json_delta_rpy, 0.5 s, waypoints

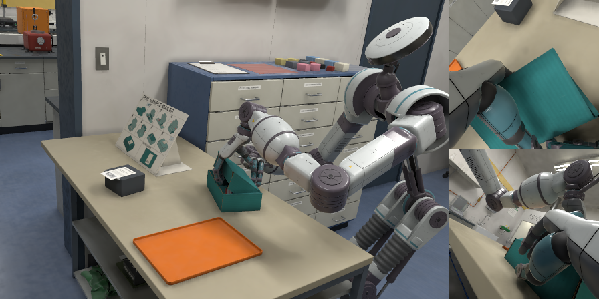R 576 -38 41, 15 80 -57, 10 57 82, 20, tips 22 38 153, 30 78 154, 6 78 155. L 674 0 110, -34 -4 -94, -93 -14 34, 118, tips 21 14 152, 33 -118 156, 9 -130 154. Base. Camera 1008 1533 759, -17 -93 -33, -99 15 9

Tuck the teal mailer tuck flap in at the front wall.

{"right": {"position": {"x": -5.3, "y": -35.5, "z": 23.8}, "rotation": {"roll": -0.5, "pitch": 0.4, "yaw": 1.4}, "grip": 0.18, "thumb": {"thumb_x": 0.1, "thumb_y": -0.1, "thumb_z": 0.0}, "index": {"index_x": 0.0, "index_y": 0.1, "index_z": 0.0}, "middle": {"middle_x": -0.6, "middle_y": 1.3, "middle_z": -0.3}}, "left": {"position": {"x": -0.3, "y": 0.1, "z": 0.1}, "rotation": {"roll": 0.0, "pitch": 0.0, "yaw": -0.1}, "grip": 0.98, "thumb": {"thumb_x": -0.1, "thumb_y": 0.1, "thumb_z": 0.0}, "index": {"index_x": 0.2, "index_y": 1.6, "index_z": 1.4}, "middle": {"middle_x": 0.4, "middle_y": -0.5, "middle_z": 0.8}}}
